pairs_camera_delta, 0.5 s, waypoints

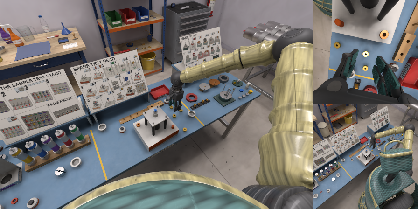R 122 10 996, 0 67 74, -48 -65 59, 50. Head -16 48. Camera 885, 0 -67 -74

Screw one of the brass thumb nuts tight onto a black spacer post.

position x=+11 y=+41 z=+59 rotation rx=+0.4 ry=+0.0 rz=+0.0
